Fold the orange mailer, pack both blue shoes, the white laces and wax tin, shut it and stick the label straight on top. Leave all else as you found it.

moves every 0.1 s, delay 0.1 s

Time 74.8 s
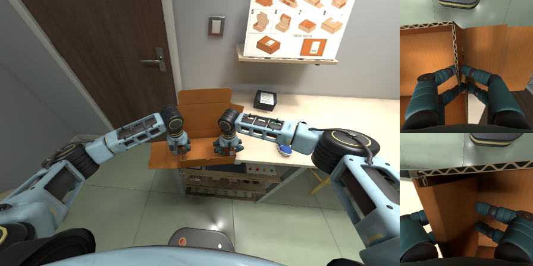C550 R534641338513599500401513498026t518477609i519519610m481522609r481480610e583567290 L476633336501600507400501500000t519497625i519484629m481493626r481507626e411584291

Rt500511493i500486489m500484490r500515489
Rt500514491i500482485m500480486r500519485
R500500499500500502500i500484488m500483488r500517488
R499499499500500505500t500511494i500487493m500486492r500514492
R500499499500500508500t500509494i500492499m500490496r500511496
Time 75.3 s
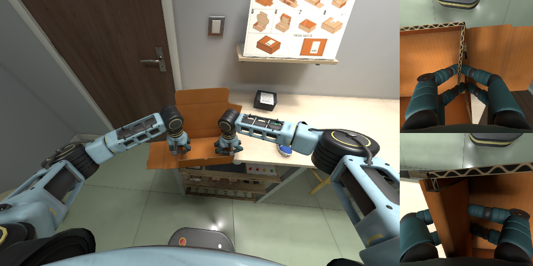C550 R534642338513599500401513498005t518487606i519507601m481510603r481490602e583567290 L476633336501600507400501500000t518497625i519484629m481493626r481507626e411584291

R500499499500500509500
R501499499500500510500i500492496m500489493r500511494
R501499499500500510500
R501499499500500511500
R501498499500500511500r500511493
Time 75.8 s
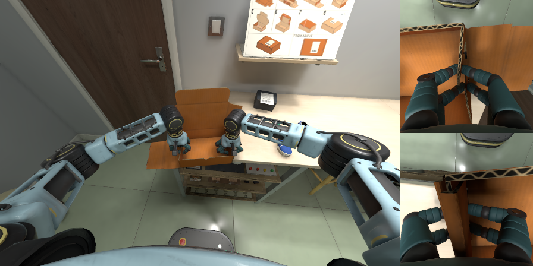C550 R534642338502600500400502498004t518488606i519507605m481510606r481491605e588568288 L476633336501600507400501500000t518497625i519484629m481493626r481507626e411584291

R500499499500500509500
hold
R500499499m500488490
hold
hold
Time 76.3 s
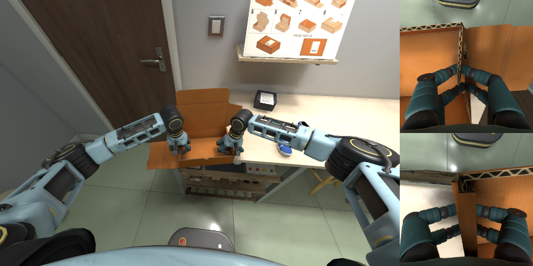C550 R534641338491600500400491498004t518488606i519508605m481511607r481491605e591569285 L476633336501600507400501500000t518497625i519484629m481493626r481507626e411584291

R500500499500500498500t500506496i500493496m500491493r500507496
R501501499500500495500t500502499i500498499m500497498r500502499
R501502499500500493500t500499500i500501500m500501500r500499500
R501502499500500492500t500497500i500503500m500503500r500497500
R501504499t500495500i500505500m500505500r500496500
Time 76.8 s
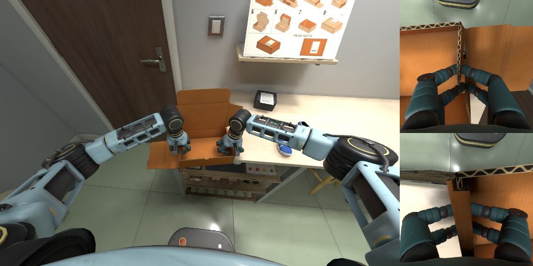C550 R534642338496600500400496498007t518487607i519509606m481512608r481490605e590569286 L476633336501600507400501500000t518497625i519484629m481493626r481507626e411584291

R501506499
R501507499t500498499r500497500
R500507499t500499500i500504501m500503500r500496501
R500508499t500499502i500505502m500502501r500496503
R500509499m500502501r500496503
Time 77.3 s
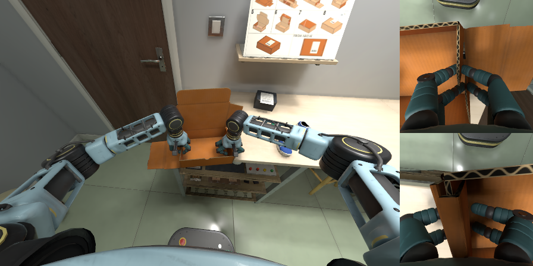C550 R535643339499600500400499498017t518482607i519515607m481517608r481485606e589569287 L476633336501600507400501500000t518497625i519484629m481493626r481507626e411584291

R501511499i500503502
R501513499
Rt500499500m500501501r500499501
Ri500502501m500502501
hold
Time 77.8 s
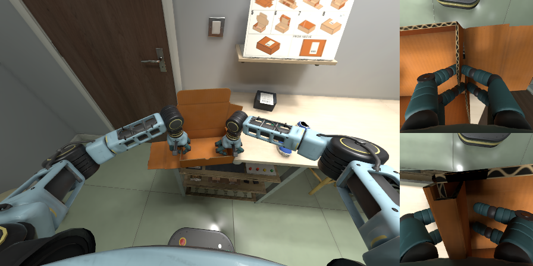C550 R535644340499600500400499498021t518481609i519518608m481518608r481481608e588570288 L476633337501600508400501500000t518497625i519484629m481493626r481507626e412584292

Rm500503502
Ri500503502
hold
Rt500505500i500497502m500497502r500505500 Lt500489491i500513495m500510495r500491495
R501511499 L500499500t500496498i500504499m500503499r500497499
R502509499t500505500i500496501m500496501r500505500 Lt500501500i500499500m500499500r500501500
R502508499t500499500i500496501m500496501r500505500 L501498500t500503500i500497500m500497500r500503500
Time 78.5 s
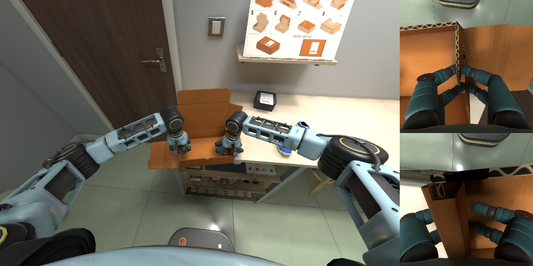C550 R534644340499600501400499498016t518484609i519516608m481516608r481484609e588570288 L476633337501600508400501500000t518497625i519483629m481493626r481507626e412584292

R502507499i500496501m500496501r500505500 L501494501t500505500i500496500m500495500r500505500
Ri500496501m500496501r500500501 L501477502t500520504i500489501m500486503r500514503
Ri500496501m500496501r500499500 L501458503500499500500t500520505i500493501m500488504r500513504
Ri500496501m500501501 L502443503t500516504i500498501m500492504r500508504
Ri500496501 L502440503500498500500i500503501e504474515
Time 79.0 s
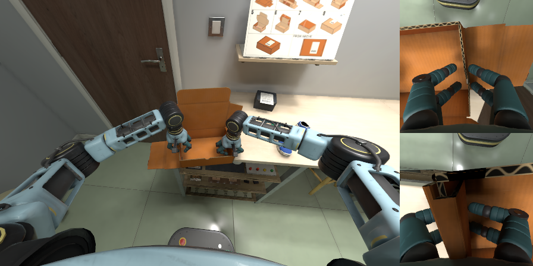C550 R534644339499600501400499498012t518483609i519510608m481511608r481487610e588570288 L476627337501600507400501499024t518515629i519474630m481481629r481519628e412582293

Ri500496501 L502454502t500503501m500498501r500501501
Rt500502499i500499499m500498499r500503498 Lt500502501
Rt500506496i500494495m500492495r500509494
Rt500509494i500489491m500487491r500514490
Rt500509493i500488489m500487489r500514488
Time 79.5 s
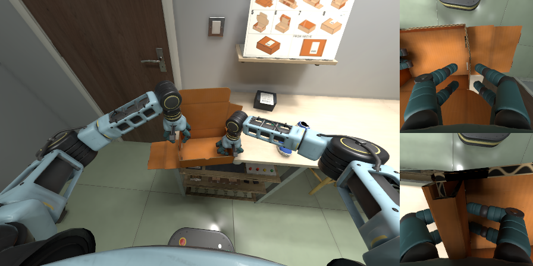C550 R534644339499600501400499498006t518484608i519507608m481510608r481488608e588570288 L476611338501600508400501498029t518522631i519477631m481478631r481522631e412576296

R501506499t500508494m500488490r500513489
Rt500507495i500489490m500488490
hold
hold
L501500500
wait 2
Lt500502501i500498501m500498501r500503501
Lt500513503i500487503m500487503r500514503
Lt500525502i500472503m500472503r500529503
Lt500534500i500463500m500463500r500534501
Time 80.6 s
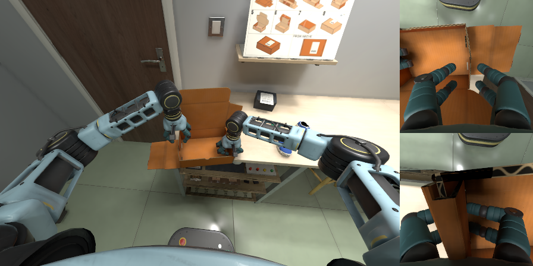C550 R534644339499600501400499498004t519486607i519506607m481509607r481489608e588570288 L476611338501600507400501498044t518531634i519470633m481471633r481530633e412576297

Lt500530497i500469497m500468497r500531497
Lr500520497
Lt500508498
Li500496499
hold
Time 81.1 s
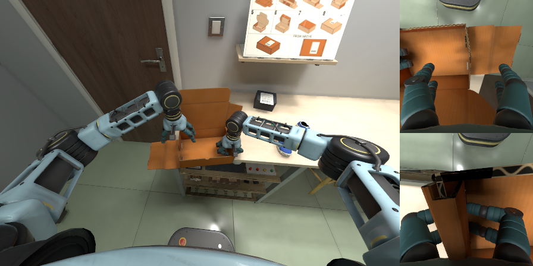C550 R534644339499600501400499498004t519486607i519506607m481509607r481489608e588570288 L476611338501600507400501498112t518566631i519435631m481434631r481566631e412576297

L493499496499500494500t500488500i500511500m500512500r500488500
L480496488499499482500
L466493480498498470500t500490499i500511499m500512499r500490499
L458491474498497463500t500490499i500510499m500511499r500490499
L455492470498497461500t500489499i500511500m500511499r500490500
L456496466498497461500t500495500i500505500m500506500r500493499
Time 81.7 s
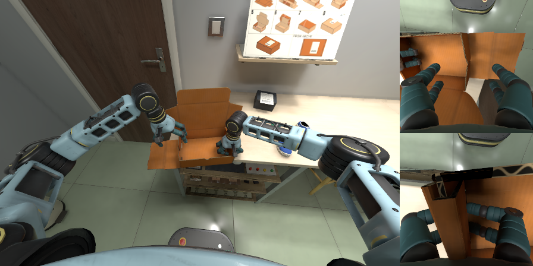C550 R534644339499600501400499498004t519486607i519506607m481509607r481489608e588570287 L469610333525597506403526496087t518551631i519448631m481449631r481552631e397577285

L460505462498498465500t500496499i500505500m500505499r500495500
L465516456500499469500t500497500i500502500m500504500r500499500
L469526451501500474500t500493499i500508500m500510499r500494500
L470533449502500476500t500500499i500502499m500500499r500498499e486418461
L473541455502498480500t500502500m500498500
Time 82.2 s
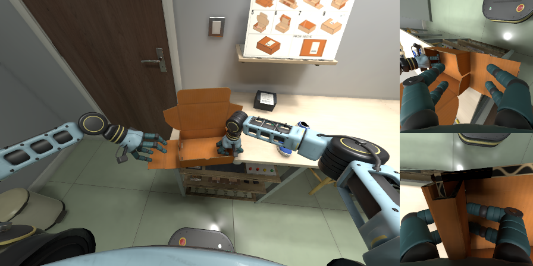C550 R535644339499600501400499498004t519486607i519506607m481509607r481489608e589570288 L455612318567574505426567494069t518542630i519456631m481459630r481544631e375558254

L477550466502497483500t500503500m500496500
L484556482501497487500
L493558499501499491500
L499549520
L502532541500500498500
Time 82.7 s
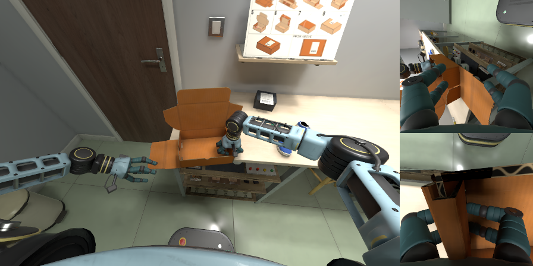C550 R535644339499600501400499498004t519486607i519506607m481509607r481489608e588570288 L448630306582556508444583494071t518543630i519457630m481457630r481543630e373551250

L505513546
L511498535
L514482520
L514465510
L511455511501500497500
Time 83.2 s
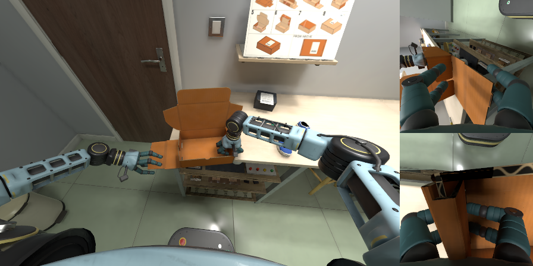C550 R535644339499600501400499498004t519486607i519506607m481509607r481489608e589570288 L450637319583555507446584494071t518543630i519457630m481457630r481543630e377568255

L508452518501500492500
L508454521502500486500
L511455517502500481500
R501506498 L519456510502500477500t500499500
L528459506503500476500
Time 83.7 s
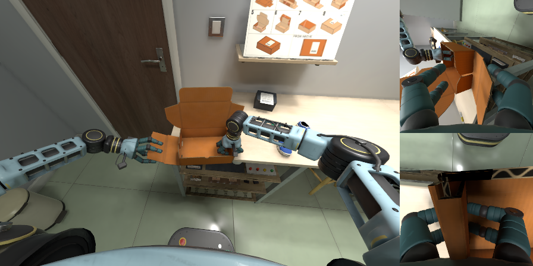C550 R535644339499600500400499499004t519487607i519506607m481508607r481489608e589570288 L454619325589545508455589495072t519544630i519457630m481457630r481544630e376565256

L538463505503500479500
Rt500506496r500514488 L546470505502500483500t500498500
L553478505e515535510
L557487505500500496500e519538514
L557497505500499503500
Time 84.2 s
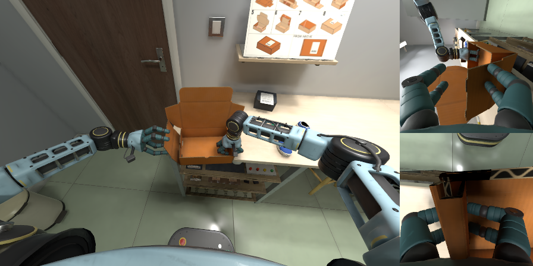C550 R535644339499600500400499500004t519486607i519506607m481508607r481489608e589570288 L468605327597521509479598498071t519544630i519457630m481457630r481544630e379572258

L555507505500499509500
L547514504500499512500t500498501
L538518503499500511500
L515511501500500506500
L484497498500500497500t499501500
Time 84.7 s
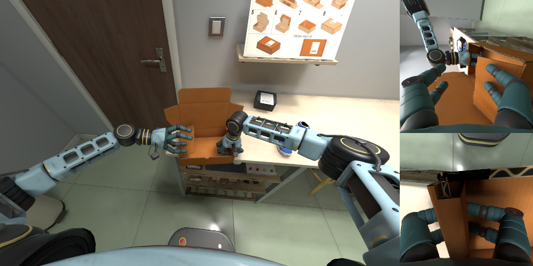C550 R535644339499600500400499499004t519486607i519506607m481508607r481489608e588570288 L488608329595531509469595497068t519541630i519457630m481457630r481542630e387582268

L457487495501499491500r500502500
L439485493501500488500t500503500r500503500
L431490495501500490500r500503500e481485466
L430498500501500494500t500503500e487492471
L431507508501500500500t500502499r500500499e494498481
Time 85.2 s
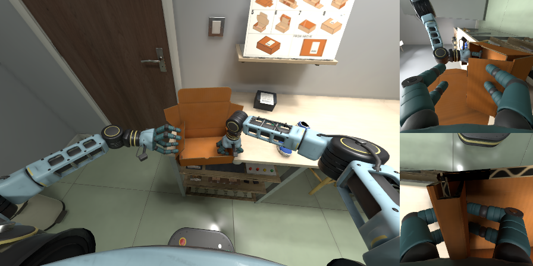C550 R535644339499600500400499499004t519486607i519506607m481508607r481489608e588570288 L474605328597523509478597497069t518542630i519457630m481457630r481543630e381578259

L434516517500500506500r500499500
L442527521499500511500
L453541519499500513500t500499500
L477547514499500511500
L508544509499500508500
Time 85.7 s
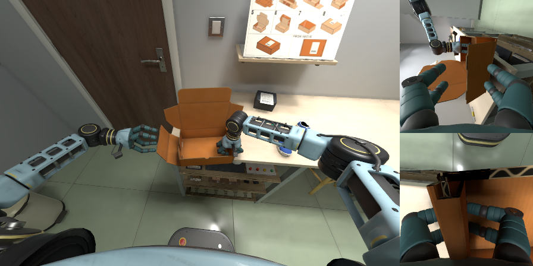C550 R535644339499600500400499499004t519486607i519506607m481508607r481489608e588570288 L449612333595529509471596497071t518544630i519457630m481457630r481543630e380578256

L532532506
L543519505500500501500
L544509504501500499500
L543503504i500505500e512513510
L541497504500500502500i500506500
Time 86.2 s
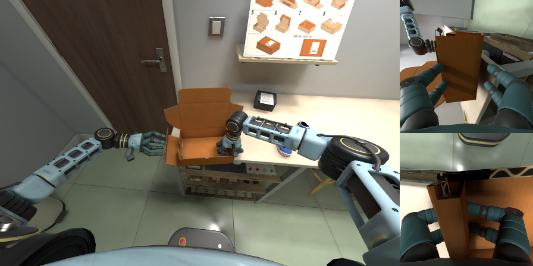C550 R535644339499600500400499499004t519486607i519506607m481508607r481489608e588570288 L457625336594534508466594496074t518543630i519453630m481456630r481543630e387587260

L540492503499500508500
L538489503499500515500i500506500
L535491502498500523500
L530497502498500528500i500505500
L523504502497500531500
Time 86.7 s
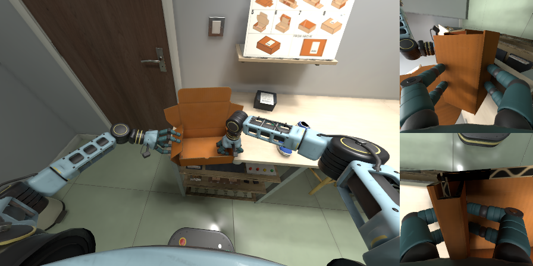C550 R535644339500600500400500499004t519486607i519506607m481508607r481489608e588570288 L473623337589545508455589496071t518543630i519456630m481456630r481543630e389586266

L515507502498499527500r500501500
L508506501499499518500m500501500
Li500504500
Lm500502500
L501501500
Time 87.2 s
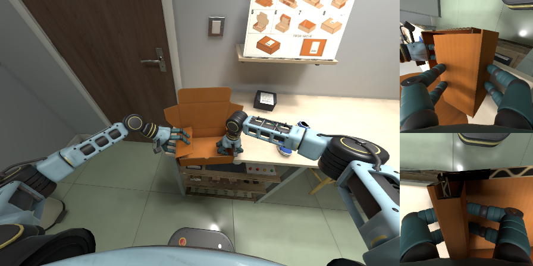C550 R535644339499600500400499499004t519486607i519506607m481508607r481489608e588570288 L478624338571570506430571493070t518543630i519457630m481456630r481543630e391582275

L501501501500500501500
hold
hold
hold
L502501500499500507500t500492491i500514484m500514484r500486484
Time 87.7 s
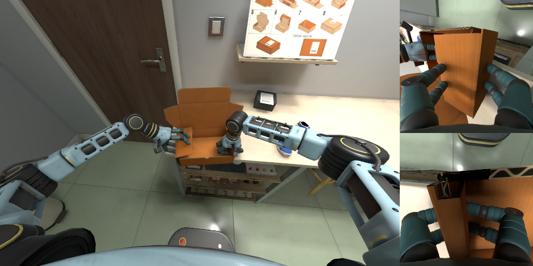C550 R535644339499600500400499499004t519486607i519506607m481508607r481489608e588570288 L478625338570571506429571494070t518543630i519457630m481457630r481543630e392582275

L503502500498500514500t500485483i500515483m500515483r500485483
L505502500498500522500t500491491i500513484m500513484r500491490
L505502500497500528500t500507507i500509490m500508490r500508508
L504502500497500531500i500508494m500508494r500511511
L504503500497499533500t500497498i500503500m500503500r500493495
